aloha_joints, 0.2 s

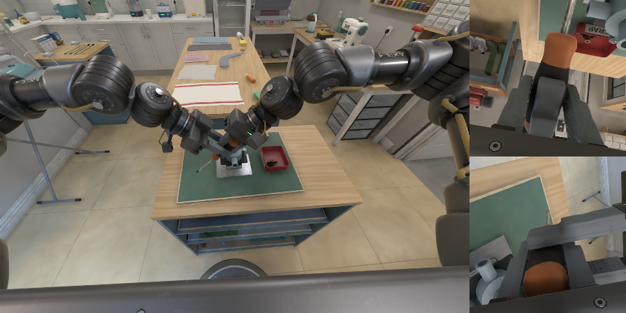R joints 108 27 -98 120 -40 10 11, 439 19 230, -2 66 -75, -1 75 66, 29. L joints 100 36 -89 124 -42 8 96, 440 11 239, 0 -75 -67, 100 0 0, 33. Torso joints 736. Base. Head -2 50. Camera 127 -3 568, 65 -3 -76, -4 -100 0
[1.744, 0.621, -1.552, 2.158, -0.740, 0.147, 1.681, 0.30, 1.884, 0.469, -1.713, 2.094, -0.693, 0.166, 0.193, 0.26, 0.736, 0.000, 0.000, 0.000, -0.041, 0.868]

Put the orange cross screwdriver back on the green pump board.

[1.744, 0.620, -1.552, 2.158, -0.740, 0.146, 1.681, 0.00, 1.884, 0.470, -1.713, 2.093, -0.693, 0.166, 0.192, 0.00, 0.736, 0.000, 0.000, 0.000, -0.041, 0.868]
